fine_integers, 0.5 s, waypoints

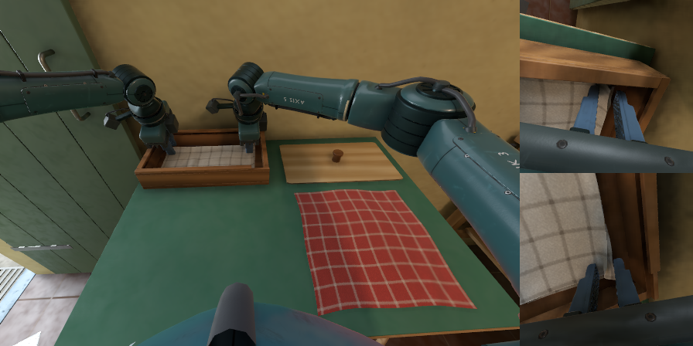R 614 -23 32, 33 0 -94, 94 -2 33, 20. L 623 197 33, 35 -1 -94, 94 -1 35, 20. Base. Head -5 42. Camera 112 -8 380, 74 -7 -67, -9 -100 0
61366,-2292,3162,20564,20170,3486,1984,62306,19692,3324,20399,20129,3533,1974,0,0,0,-915,7392

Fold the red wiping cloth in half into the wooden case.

61359,-2187,3282,20583,20188,3466,2499,62284,19696,3479,20377,20128,3551,2526,-11,5,0,-919,7386
